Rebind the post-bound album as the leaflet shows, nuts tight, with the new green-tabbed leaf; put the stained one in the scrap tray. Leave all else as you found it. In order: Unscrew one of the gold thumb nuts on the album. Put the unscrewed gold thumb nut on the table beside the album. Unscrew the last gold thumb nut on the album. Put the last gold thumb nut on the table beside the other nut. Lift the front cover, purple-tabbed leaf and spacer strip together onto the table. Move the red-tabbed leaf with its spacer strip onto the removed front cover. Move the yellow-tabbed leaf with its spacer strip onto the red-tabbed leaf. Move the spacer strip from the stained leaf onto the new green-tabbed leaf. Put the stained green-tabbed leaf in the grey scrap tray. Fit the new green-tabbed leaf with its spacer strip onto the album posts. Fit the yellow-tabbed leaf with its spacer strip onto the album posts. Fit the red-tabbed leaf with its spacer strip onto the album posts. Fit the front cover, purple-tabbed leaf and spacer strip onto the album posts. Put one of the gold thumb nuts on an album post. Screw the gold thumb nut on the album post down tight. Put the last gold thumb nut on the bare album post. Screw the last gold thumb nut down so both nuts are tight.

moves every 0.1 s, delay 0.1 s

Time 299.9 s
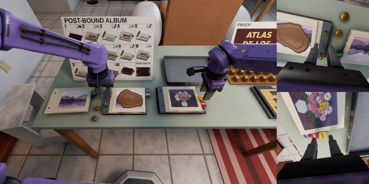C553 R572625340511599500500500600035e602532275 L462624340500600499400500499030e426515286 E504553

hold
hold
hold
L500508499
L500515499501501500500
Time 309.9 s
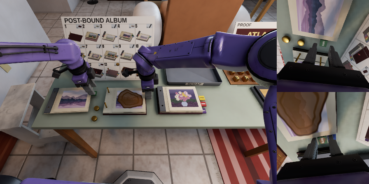C553 R510633347511599500499500600030e561540299 L444626348512599501494499600036e392535287 E504553

hold
R500498500
R500491500
R500482500
R499474499
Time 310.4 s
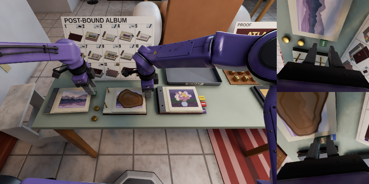C553 R510632347511599500499500600023e561540298 L444626348512599501494499600036e392535287 E504553

R500471499 L500499500
R500470499
R500471500
R500478500
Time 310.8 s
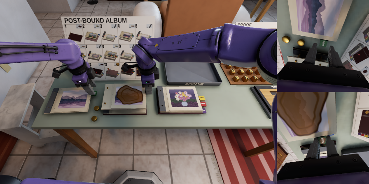C553 R510624347511599500499500600023e562536296 L444626348512599501494499600036e392535287 E504553

hold
hold
hold
R500499500
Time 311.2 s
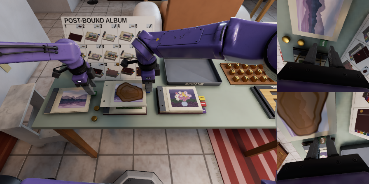C553 R510619347511599500499500600023e562534295 L444625348512599501494499600036e392535287 E504553

hold
R501499499500502500500
R504499493500508500500
R508500486500517500500e507491494
R514500477500528501500e513487490
R518500469500537501500
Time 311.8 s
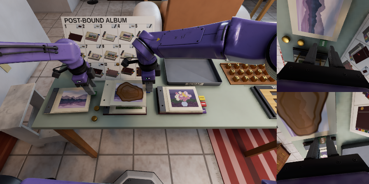C553 R511619345512599500505500600023e563533294 L444626348512599501494499600036e392535287 E504553

R521499465500543501500
R522499462499546500500
R523499462499547500500
R522500462499547500500
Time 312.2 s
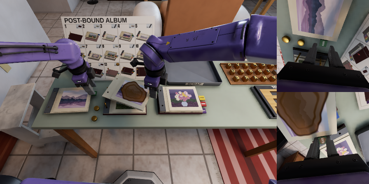C553 R516619336510599496544499590023e569528290 L444625348512599501494499600036e392535287 E504553

R522500464499547500500e523485480
R521500468499548500500
R520499475499548500500
R518499482500548500500
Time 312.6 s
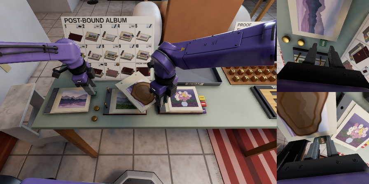C553 R523619325507599491582500558023e576524284 L444625348512599501494499600036e392535287 E504553

R518499493500547500500
R518500504500547500500
R517500519500547500500e505499497
R516500533500547500500
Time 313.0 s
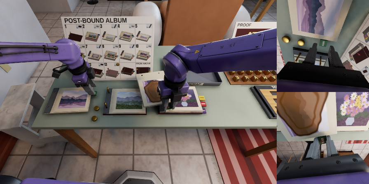C553 R528619321501599489599500512023e581521280 L444625348512599501494499600036e392535287 E504553

R515500545500547500500
R514500554501547500500
R513499558501547500500
R513499561501547500500
